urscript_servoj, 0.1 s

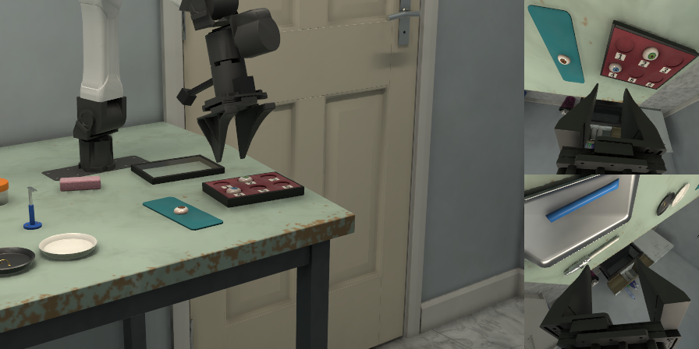R joints -35 -2 115 57 44 -30, 332 -360 937, 51 52 -69, -15 84 52, 75. L joints -19 3 110 48 81 -21, 369 393 901, 35 -4 -94, 8 100 -2, 43. Camera 1524 -403 1288, -77 57 -29, 60 80 0
servoj([-0.6105, -0.0430, 2.0123, 0.9965, 0.7720, -0.5304]) # right
rq_move(0) # right
servoj([-0.3244, 0.0553, 1.9254, 0.8364, 1.4191, -0.3717]) # left
rq_move(109) # left

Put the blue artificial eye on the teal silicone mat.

servoj([-0.2980, 0.0979, 1.9334, 0.8007, 1.4441, -0.4018]) # left
